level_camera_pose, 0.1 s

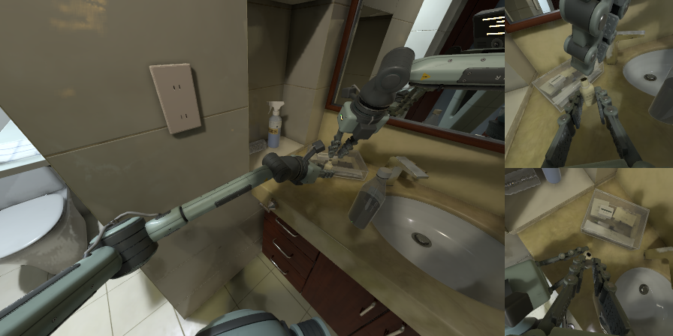R 253 256 433, 5 90 42, 99 0 -11, 15. L 247 341 453, 77 41 49, 54 0 -84, 24. Camera 1116, 0 59 81, 100 0 0
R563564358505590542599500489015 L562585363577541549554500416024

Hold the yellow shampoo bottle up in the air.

R563564358505590542599500489011 L562584363577541548553500415015
